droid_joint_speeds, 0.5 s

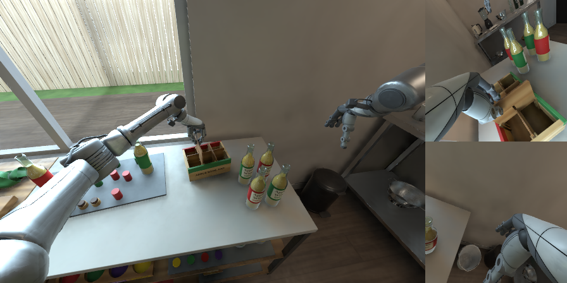R joints 45 86 -30 101 -108 73 -140, 606 -434 1132, 0 1 -100, 98 -20 -1, 104, tips 9 -10 133, 25 112 135, 7 113 135, -11 113 131. L joints 64 30 -45 66 87 -72 -38, 755 84 963, -6 -1 -100, -24 97 0, 0, tips 17 -44 134, 26 -60 134, 5 -58 133, -11 -44 72. Torso joints 779. Base. Camera 141 -1 1487, 76 1 -65, 1 -100 0

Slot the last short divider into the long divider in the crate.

[0.00, 0.00, 0.00, 0.00, 0.00, 0.00, 0.00, 0.00, 0.000, 0.000, 0.000, 0.000, 0.000, 0.000, 0.000, 0.000, 0.000, 0.000, 0.000, 0.000, -0.07, -0.07, -0.02, -0.12, -0.03, 0.08, -0.12, 1.00, 0.000, 0.000, 0.000, 0.000, 0.000, 0.000, 0.000, 0.000, 0.000, 0.000, 0.000, 0.000, 0.000, 0.000, 0.000, 0.000]
